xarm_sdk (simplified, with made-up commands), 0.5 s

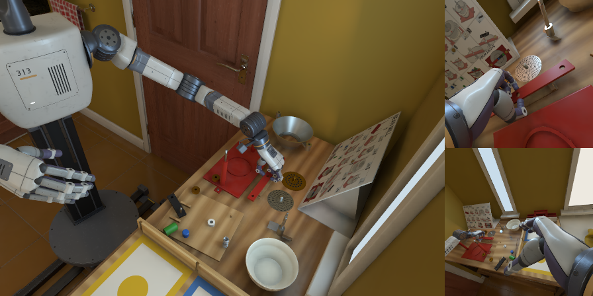R 543 -98 1228, -6 78 -62, 99 12 5, 96, tips 15 -12 123, 21 106 124, 4 106 125, -13 107 122, -28 104 102. L 669 480 865, 0 0 -100, -98 -21 0, 12, tips 17 -28 107, 18 -65 108, 6 -45 63, -10 -42 56, -22 -42 51. Base. Camera 1022 -182 1686, -48 54 -69, 69 72 8
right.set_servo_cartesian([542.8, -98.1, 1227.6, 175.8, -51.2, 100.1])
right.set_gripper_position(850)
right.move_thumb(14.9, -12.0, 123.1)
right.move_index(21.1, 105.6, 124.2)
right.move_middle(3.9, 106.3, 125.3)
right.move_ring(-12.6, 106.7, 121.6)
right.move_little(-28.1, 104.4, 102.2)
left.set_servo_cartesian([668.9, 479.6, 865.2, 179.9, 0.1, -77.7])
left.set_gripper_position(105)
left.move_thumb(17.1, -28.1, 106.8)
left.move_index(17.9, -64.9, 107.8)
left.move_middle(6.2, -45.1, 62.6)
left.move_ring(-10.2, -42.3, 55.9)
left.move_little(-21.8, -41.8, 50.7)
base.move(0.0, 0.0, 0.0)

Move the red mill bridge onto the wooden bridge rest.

left.set_servo_cartesian([668.6, 478.3, 854.8, 181.5, -1.1, -77.9])
left.set_gripper_position(0)
left.move_thumb(17.5, -35.0, 104.2)
left.move_index(19.0, -58.1, 104.9)
left.move_middle(6.2, -44.3, 63.0)
left.move_ring(-10.4, -42.6, 55.9)
left.move_little(-21.2, -41.0, 51.2)
base.move(0.0, -0.1, 0.0)
